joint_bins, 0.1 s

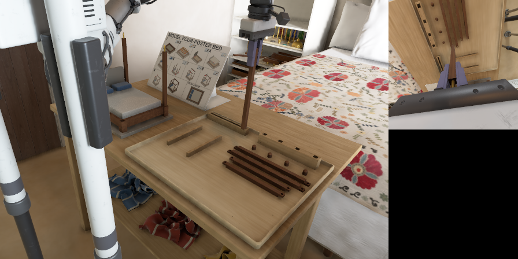R joints -22 113 81 99 66 95 25, 653 -258 335, 1 0 -100, -97 26 -1, 13. Torso joints 665. Base. Camera -175 -510 571, 77 40 -49, 49 -87 5

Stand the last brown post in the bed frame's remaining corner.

111 127 121 142 126 128 130 15 128 128 128 128
